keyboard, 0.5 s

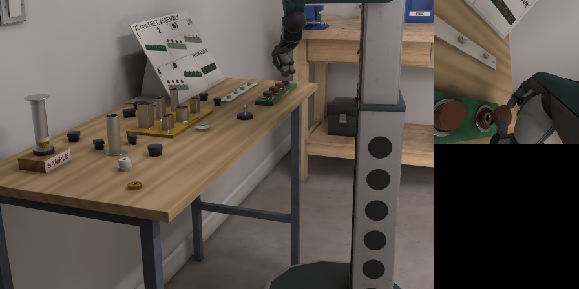R 231 448 2111, 27 95 16, -49 0 87, 15, tips 17 27 107, 17 68 108, 6 45 64. Base. Camera 504, -1 32 95, 100 4 0

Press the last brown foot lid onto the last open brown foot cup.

> f19 s1 k4 e1 x3 middle 0 -1 1
